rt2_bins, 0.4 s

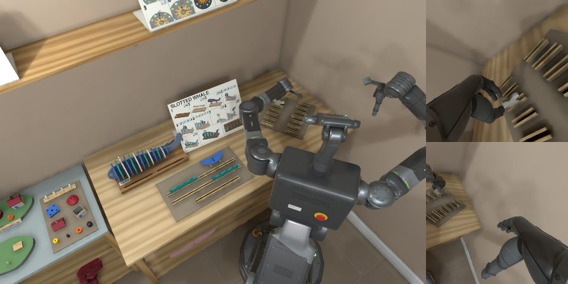R 408 -158 458, 0 0 -100, 100 0 0, 96, tips 15 -12 123, 21 106 124, 4 106 125, -13 107 122, -28 104 102. L 709 286 91, 3 31 -95, -100 9 0, 18, tips 15 -30 124, 24 -64 125, 6 -63 125, -10 -40 66, -21 -39 59. Base. Camera -656 100 1360, 56 27 -79, 38 -92 -4

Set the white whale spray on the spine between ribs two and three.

0 128 128 128 128 128 128 0 128 128 128 128 128 128 128 128 128 128 128 128 128 128 128 128 127 109 128 128 128 243 128 124 128 128 132 128 128 133 128 128 128 128 128 128 128 128 128 128
